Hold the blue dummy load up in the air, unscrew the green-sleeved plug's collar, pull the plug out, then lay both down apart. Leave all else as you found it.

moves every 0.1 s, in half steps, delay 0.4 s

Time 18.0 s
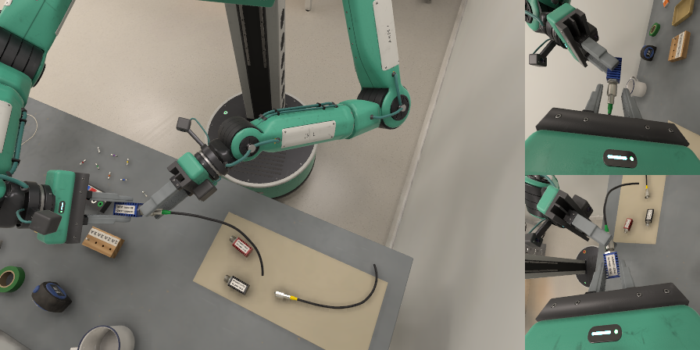C566 R432633294559578519489531406024e367612369 L441633292422513439502598517036e564656362

L498492505502498503464
L498494505
L499496503
hold
L499496503503500501500
R501498502493500499500 L499498503511500499500
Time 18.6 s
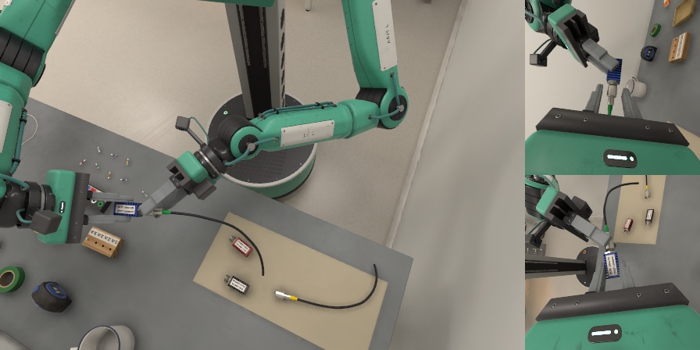C566 R432633294559578519489531406024e367612369 L441633292422512438501598518033e563656362

R501498502484500500500 L499498503521500497500e501480474
R501500502467500502500 L499498503542500497500
R502500503455500505500 L499500503562500495500e492452445
R502498503450500505500 L498500505572500494500
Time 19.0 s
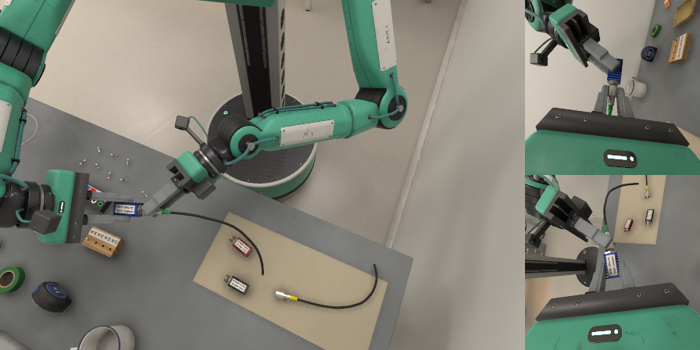C566 R432633294559578519489531406024e367612369 L441633292422513438501598519017e563657362

R501500502450498505500 L498500505572498494500
R503500501450498505500 L498500505572498494500e470460455
R503500501447498504500 L498500505575500495500
R503498501447498504500 L499498507573500496500
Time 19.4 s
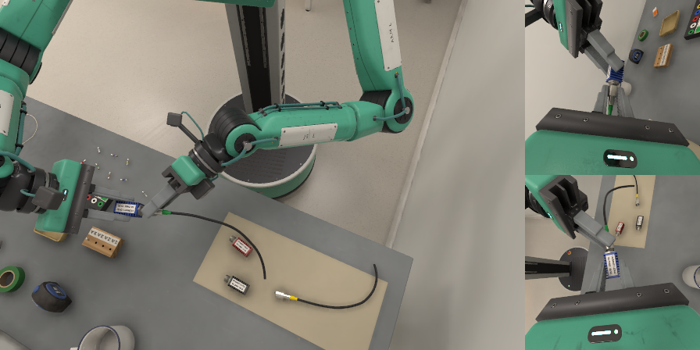C566 R432633294558582500488509401024e361615374 L441633292423533446505588547017e563649354

R504498503449498503500e480538546 L498498508573498496500
R504498503450498505500 L498498508572498494500
R503498501450498505500 L498498508572500494500
R503500501449498503500 L496498509572500494500
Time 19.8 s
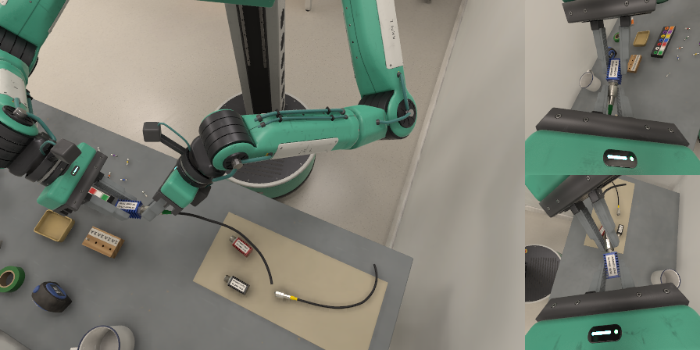C566 R432633293554578469489470405024e352620384 L441634293426561472509550586017e558640344

R504500500449498503500 L496498509572500494500
R505498502447498504500 L497496511575500495500
R505498502448498506500 L497496511575500495500
R507498501450498505500 L497496511572500494500
